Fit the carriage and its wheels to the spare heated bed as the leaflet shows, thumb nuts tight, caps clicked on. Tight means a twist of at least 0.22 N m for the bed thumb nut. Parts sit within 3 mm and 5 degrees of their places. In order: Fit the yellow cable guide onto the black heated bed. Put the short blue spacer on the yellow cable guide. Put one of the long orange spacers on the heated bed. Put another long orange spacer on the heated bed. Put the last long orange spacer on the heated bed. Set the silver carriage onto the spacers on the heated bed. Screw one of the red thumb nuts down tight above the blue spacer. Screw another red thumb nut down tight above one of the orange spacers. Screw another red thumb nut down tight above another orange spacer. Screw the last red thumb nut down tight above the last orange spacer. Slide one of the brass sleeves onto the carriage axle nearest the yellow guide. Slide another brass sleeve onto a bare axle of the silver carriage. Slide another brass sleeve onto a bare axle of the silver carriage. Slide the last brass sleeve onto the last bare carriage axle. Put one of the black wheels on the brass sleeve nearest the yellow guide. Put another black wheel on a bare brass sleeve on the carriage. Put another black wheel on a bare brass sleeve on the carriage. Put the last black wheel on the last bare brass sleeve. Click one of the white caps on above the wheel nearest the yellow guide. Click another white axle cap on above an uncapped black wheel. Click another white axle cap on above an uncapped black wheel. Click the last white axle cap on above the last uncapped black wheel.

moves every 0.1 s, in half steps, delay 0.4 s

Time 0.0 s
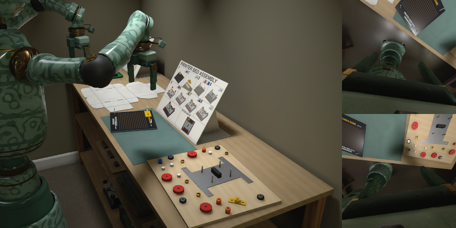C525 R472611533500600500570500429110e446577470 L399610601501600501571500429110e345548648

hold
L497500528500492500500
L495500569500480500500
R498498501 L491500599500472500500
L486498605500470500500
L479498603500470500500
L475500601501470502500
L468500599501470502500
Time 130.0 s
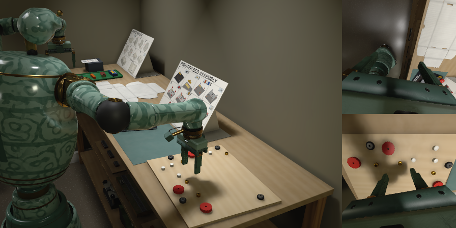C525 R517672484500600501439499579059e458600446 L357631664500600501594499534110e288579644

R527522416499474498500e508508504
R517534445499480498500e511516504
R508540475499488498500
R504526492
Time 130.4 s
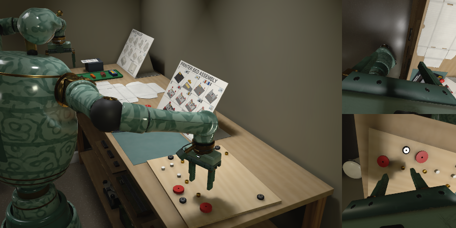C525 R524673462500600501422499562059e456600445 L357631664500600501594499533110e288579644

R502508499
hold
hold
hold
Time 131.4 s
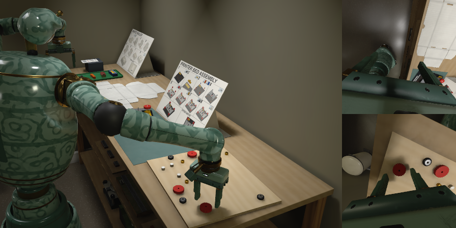C525 R526680454500600500416500554059e458603446 L357631664500600501594499533110e288579644

R500518500
R500512500
R499506498
hold
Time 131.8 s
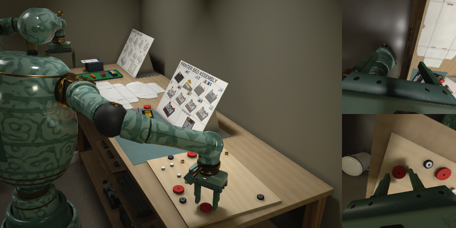C525 R526684454500600500416500554049e458604446 L357631664500600501594499533110e288579644

hold
R500498500500500500460
R500498500500500500460
R500500500500500500464
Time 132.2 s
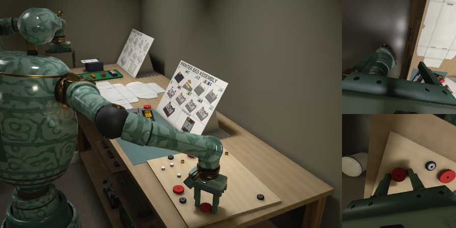C525 R526686454500600500416500554049e458605446 L357631664500600501594499533110e288579644

hold
hold
hold
R500472500500498500500
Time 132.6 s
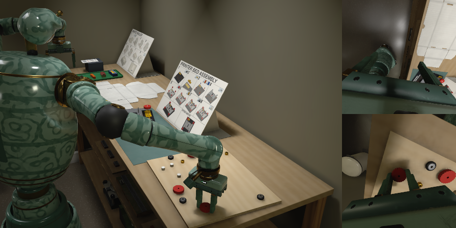C525 R526686454500600500416500554035e458605446 L357631664500600501594499533110e288579644

R498446504500492500500e488482495
R495430522500480500500
R491430546500468500500
R486454571500462503500
R483482592501460502500
R480498602501460502500
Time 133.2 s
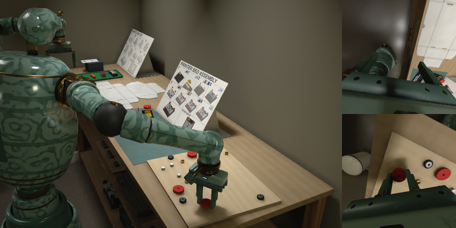C525 R526679455501600500413501550035e456601446 L357631664500600501594499533110e288579644

R476500603500462500500e518504509
R472500601500462500500e519506510
R471498599501460502500e524504514
R468498596501460502500e527504517
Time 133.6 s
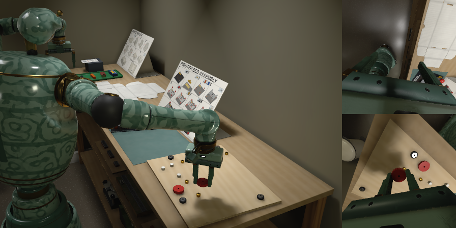C525 R523670471500600500403500524035e458597447 L357631664500600501594500534110e288579644

R465498596503460500500e529506520
R462500596500462500500e535508523
R461500594500462500500e539508528
R459500591501460502500e541514531
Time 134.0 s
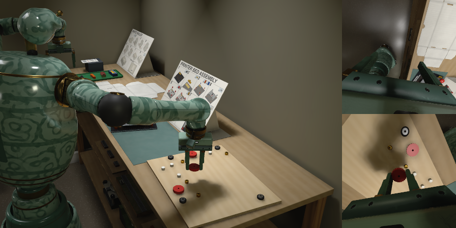C525 R517670493500600499400500494035e463598450 L357631664500600501594499534110e288579644

R454498592501460502500
R453498591502460499500
R449500589500462500500
R446500586501462502500
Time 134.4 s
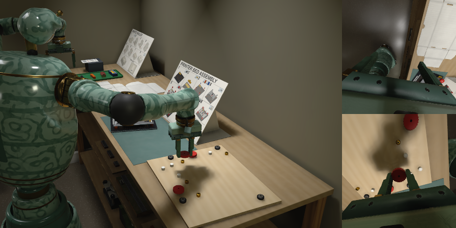C525 R509671514500600499406500466035e471600456 L357631664500600501594500533110e288579644

R445498584501460502500
R441498582500460500500
R438500582500462500500
R437500581500462500500
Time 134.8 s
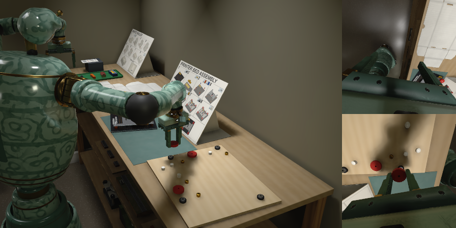C525 R498670534500600500420500440035e481604466 L357631664500600501594500534110e288579644

R436498579500460500500
R433498576503460500500
R429498574503462500500e525528593
R426500571500462500500
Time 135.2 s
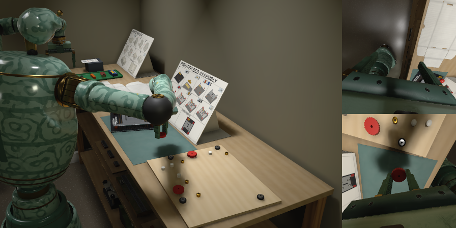C525 R485671552500600499441500419035e491613482 L357631664500600501594500533110e288579644

R426498571500460500500
R424498568501460502500
R421498565501460502500
R420500563500462500500
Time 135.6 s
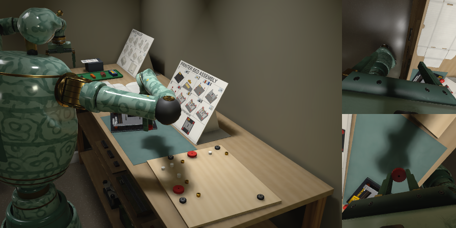C525 R470670568500600500468500405035e496620504 L357631664500600501594500533110e288580644

R420500563500462500500
R419500559501462502500
R424502552501466502500
R442512537503476500500
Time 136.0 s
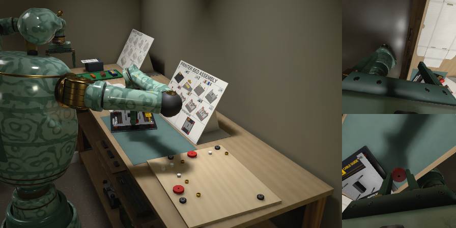C525 R454670583500600500497500400035e495623528 L357631664500600501594500533110e288579644

R462520523503486500500
R482514510501494502500
R494504502
hold
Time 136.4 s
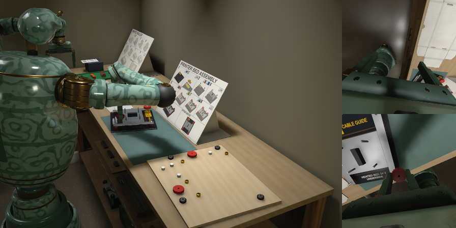C525 R437671596500600499523499403035e489623548 L357631664500600501594500533110e288579644

hold
hold
hold
hold
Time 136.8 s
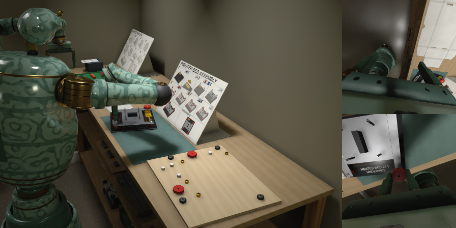C525 R434674598500600500527500404035e487625550 L357631664500600501594499533110e288580644

R500512500
R501522502
R501518502
R500510500
R502510499
R502512499
hold
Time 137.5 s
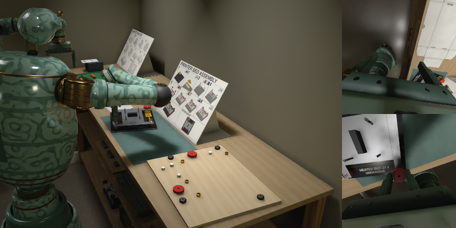C525 R434677598500600500527500404035e487626549 L357631664500600501594499533110e288580644

hold
hold
R499506498
R499510498
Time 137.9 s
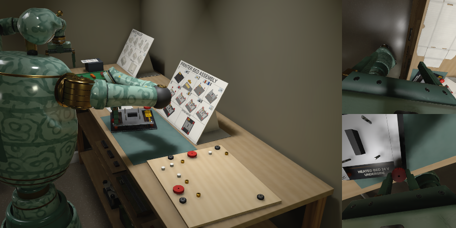C525 R434679598500600500527500404035e487628549 L357631664500600501594499534110e288580644

R500510500
R500508500
hold
hold
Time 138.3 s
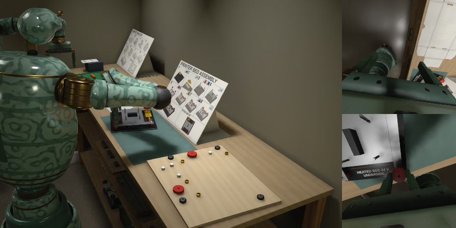C525 R434680598500600500527500404035e487628549 L357631664500600501594499533110e288580644

hold
R502504499500544500500e495524497
R500504500500590500500
R500504500500608500500e493524498
R500504500500610500500e496510498
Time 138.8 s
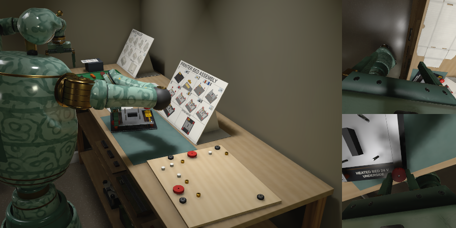C525 R434681598500600500527500404035e487629549 L357631664500600501594499533110e288580644

R500504500500610500500e499506498
R500504500500610500500e499506498
R500504500498610501500e499504498
R501504502498610501500e500502497
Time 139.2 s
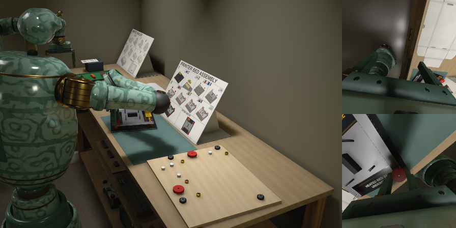C525 R434681598500600500466500406035e486633548 L357631664500600501594499533110e288579644

R503504500500610500500e502500499
R503504500500610500500e502502499
R503504500500610500500e500504497
R503502500500610500500e500502497
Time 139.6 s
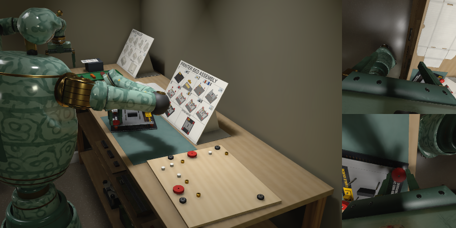C525 R434681598500600500408500460035e485633548 L357631664500600501594499533110e288579644

R503504500500612500500e502502499
R503504500500612500500e500504497
R503502500500610500500e500504497
R503502500500610500500e500502497
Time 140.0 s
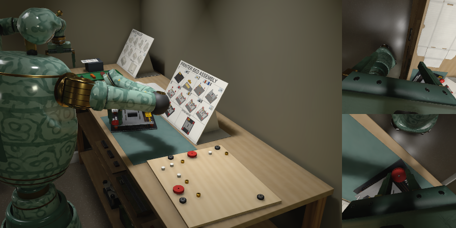C525 R434681598500600500408500539035e485634548 L357631664500600501594499534110e288579644

R503504500500610500500e502498499
R502504499500610500500e503498497
R502504499500610500500e502502499
R502502499500610500500e500506497
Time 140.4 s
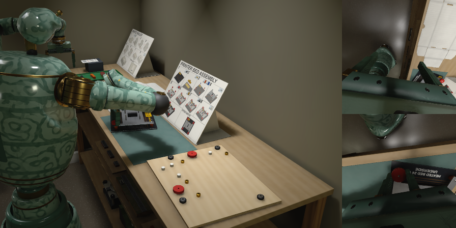C525 R434681598500600500466500594035e485634548 L357631664500600501594499533110e288579644

R502502499500610500500
R502502499500602500500
R502502499500566500500
hold
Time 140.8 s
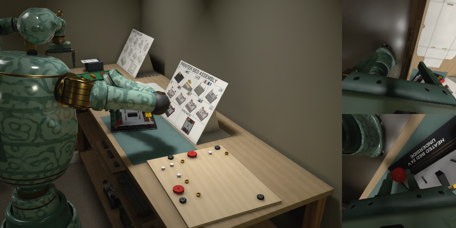C525 R434681598500600500545500589035e486634548 L357631664500600501594499533110e288579644

hold
hold
R502502499500502500514
hold
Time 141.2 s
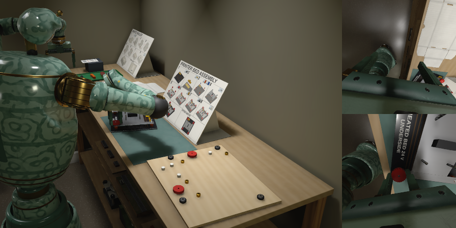C525 R434681598500600500587500549035e484638548 L357631664500600501594499533110e288579644

hold
hold
R499500498500474500500
R500500500500428500500
